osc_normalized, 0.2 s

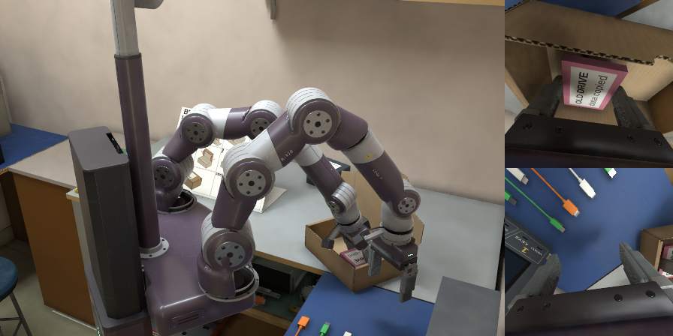R 406 -309 140, 1 0 -100, -3 100 0, 92. L 504 -91 48, 40 2 -92, 0 100 2, 77. Camera -271 -989 874, 40 81 -44, 90 -44 -1

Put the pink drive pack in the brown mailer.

[0.001, 0.002, -0.003, 0.000, 0.000, 0.000, -0.96, 0.004, 0.003, -0.113, 0.000, 0.000, 0.000, -0.43]
